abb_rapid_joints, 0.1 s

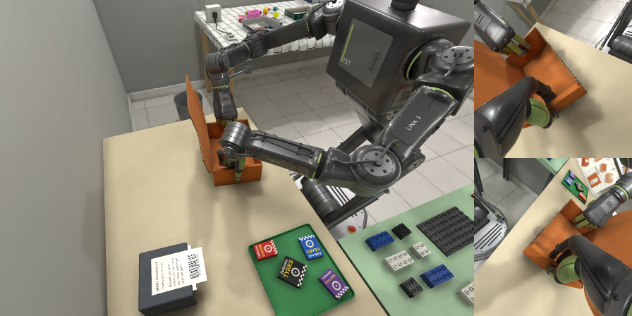R joints 57 35 -58 91 82 -80 -43, 475 -123 836, -1 -15 -99, 3 99 -15, 3, tips 16 36 124, 22 55 125, 1 53 124, -10 43 56, -22 42 51. L joints 67 25 -72 72 89 -77 -60, 519 90 814, 5 20 -98, 18 96 21, 5, tips 16 -33 123, 23 -53 123, 6 -53 121, -10 -43 54, -22 -41 51. Torso joints 381. Base. Camera 683 554 1415, -23 -65 -73, -94 33 1
T_ROB_R: MoveAbsJ [56.6,35.4,-57.7,91.0,82.1,-79.7,-42.7], vmax, fine, tool0;
T_ROB_R: g_MoveTo 3.2;
T_ROB_R: Set_thumb [15.6,35.9,124.1];
T_ROB_R: Set_index [22.3,55.4,124.6];
T_ROB_R: Set_middle [1.2,52.8,123.7];
T_ROB_R: Set_ring [-10.5,42.6,55.8];
T_ROB_R: Set_little [-21.9,41.7,50.6];
T_ROB_L: MoveAbsJ [67.2,25.1,-71.8,71.7,89.2,-77.0,-60.4], vmax, fine, tool0;
T_ROB_L: g_MoveTo 4.8;
T_ROB_L: Set_thumb [16.1,-33.2,123.3];
T_ROB_L: Set_index [22.8,-53.2,122.8];
T_ROB_L: Set_middle [5.9,-52.8,121.2];
T_ROB_L: Set_ring [-10.3,-43.1,53.7];
T_ROB_L: Set_little [-22.0,-41.4,51.1];
Set_torso [381.3];
Set_base [0.0,0.0,0.0];

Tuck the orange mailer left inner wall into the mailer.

T_ROB_R: MoveAbsJ [56.7,34.6,-58.0,89.6,82.9,-80.4,-46.3], vmax, fine, tool0;
T_ROB_R: g_MoveTo 0.0;
T_ROB_R: Set_thumb [20.0,68.8,108.1];
T_ROB_R: Set_index [20.2,40.4,117.9];
T_ROB_R: Set_middle [4.7,40.7,117.0];
T_ROB_R: Set_ring [-10.7,42.8,55.5];
T_ROB_R: Set_little [-21.2,40.8,51.2];
T_ROB_L: MoveAbsJ [65.6,27.4,-71.5,75.1,88.9,-75.7,-56.6], vmax, fine, tool0;
T_ROB_L: g_MoveTo 0.0;
T_ROB_L: Set_thumb [17.9,-56.6,114.0];
T_ROB_L: Set_index [21.8,-47.7,120.7];
T_ROB_L: Set_middle [5.6,-49.9,120.0];
T_ROB_L: Set_ring [-10.5,-43.1,56.0];
T_ROB_L: Set_little [-21.3,-41.3,51.3];
Set_base [-0.1,0.2,0.0];
